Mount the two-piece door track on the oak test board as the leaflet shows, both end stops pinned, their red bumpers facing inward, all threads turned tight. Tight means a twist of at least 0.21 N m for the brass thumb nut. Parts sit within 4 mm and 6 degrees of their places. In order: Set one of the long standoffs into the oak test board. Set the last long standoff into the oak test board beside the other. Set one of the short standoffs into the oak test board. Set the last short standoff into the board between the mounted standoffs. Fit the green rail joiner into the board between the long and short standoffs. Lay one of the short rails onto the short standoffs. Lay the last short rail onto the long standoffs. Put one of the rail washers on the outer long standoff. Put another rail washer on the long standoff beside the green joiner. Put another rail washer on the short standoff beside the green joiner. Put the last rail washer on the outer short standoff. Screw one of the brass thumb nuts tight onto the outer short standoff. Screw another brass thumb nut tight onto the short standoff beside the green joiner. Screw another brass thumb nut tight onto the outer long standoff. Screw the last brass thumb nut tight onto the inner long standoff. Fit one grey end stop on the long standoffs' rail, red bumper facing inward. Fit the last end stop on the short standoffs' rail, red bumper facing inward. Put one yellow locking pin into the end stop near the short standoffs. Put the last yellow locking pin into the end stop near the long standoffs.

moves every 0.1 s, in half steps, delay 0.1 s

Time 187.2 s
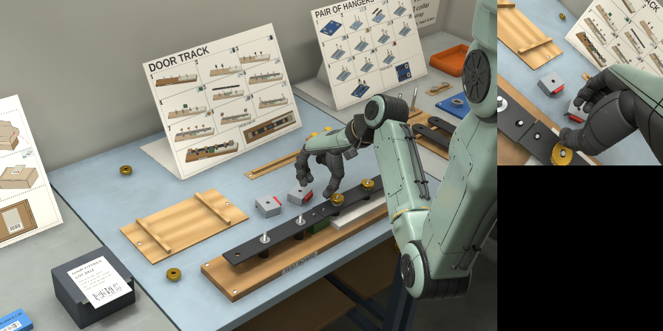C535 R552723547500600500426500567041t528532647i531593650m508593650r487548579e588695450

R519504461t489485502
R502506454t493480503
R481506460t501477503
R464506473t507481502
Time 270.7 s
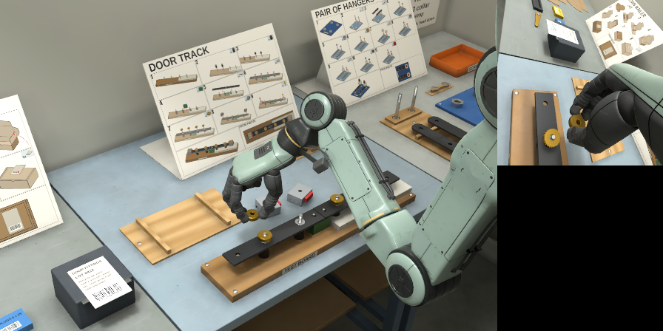C535 R521711511499600500400499492019t520535648i531572650m508576650r487551568e583693449

R602500545500488498500
R577518533500492498500
R543530518
R517526507501496496500
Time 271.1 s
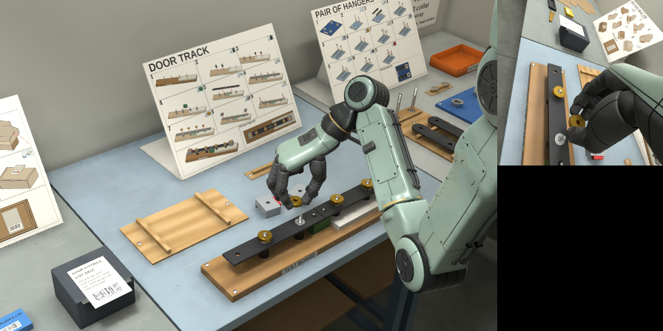C535 R536713518499600500401499486019t520535648i531572650m508576650r487552567e587693452

R506514501t502521494i498491497m499488495
Rt502523493m499487495
R500500500t502517495i498493497m499490496
Rm500490496
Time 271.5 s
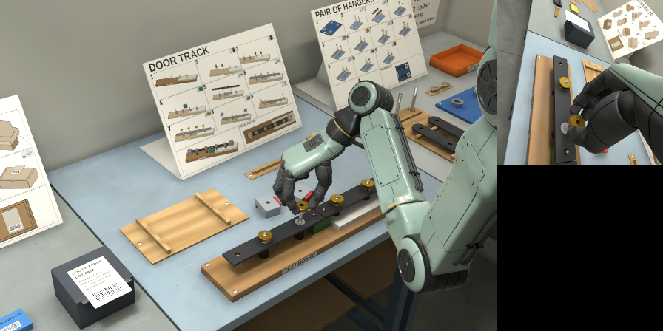C535 R538716519501600501401501485020t520535648i531573650m508576650r487552567e587693452

R500502500
R500508500498502502500
R500514500
R500516500
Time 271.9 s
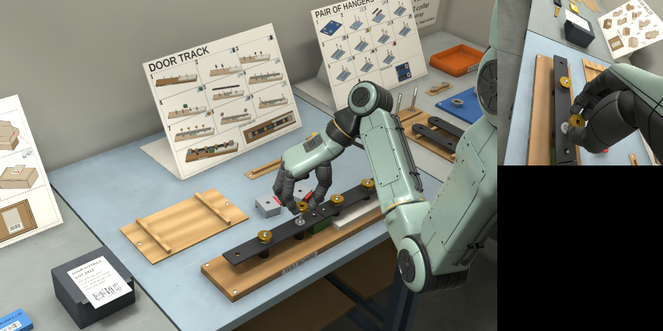C535 R538717519500600500401500486020t521535648i531573650m508576650r487552567e587693452

R500516500
R500516498
R500516500
R500512500
